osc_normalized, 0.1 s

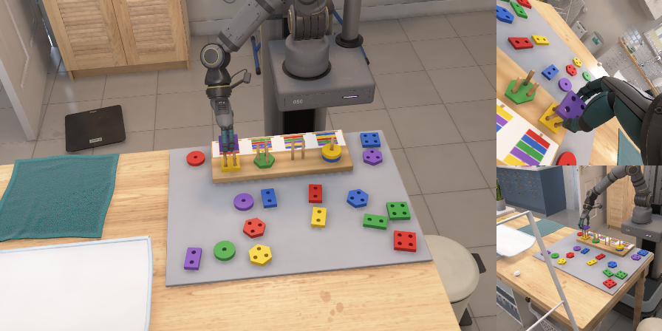R 382 -257 872, 1 0 -100, 100 -1 1, 45, tips 13 11 104, 18 68 105, 4 69 105. Base. Camera 1427 -249 1813, -71 3 -70, 9 99 -5

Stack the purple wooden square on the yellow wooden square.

[-0.002, -0.005, -0.008, 0.000, 0.000, 0.000, 0.24, 0.000, 0.000, 0.000, 0.000, 0.000, 0.000, 0.000, 0.000, 0.000, 0.000, 0.000, 0.000]
